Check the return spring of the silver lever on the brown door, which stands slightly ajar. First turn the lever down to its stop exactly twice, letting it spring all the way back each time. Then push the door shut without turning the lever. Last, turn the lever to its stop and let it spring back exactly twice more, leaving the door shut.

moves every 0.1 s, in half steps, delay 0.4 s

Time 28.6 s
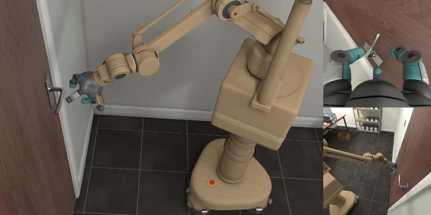C550 R441773491430571501429430501064t500457620i536521619m464521619e566688530

hold
hold
hold
hold
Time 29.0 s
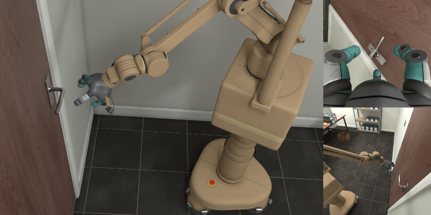C550 R448773490431573501427431501079t500450620i543525619m457525619e570685530

hold
hold
hold
hold
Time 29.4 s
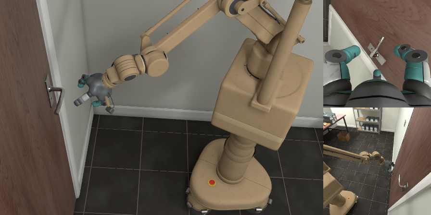C550 R448773490432573501427432501079t500450620i543525619m457525619e570685530

hold
hold
hold
hold
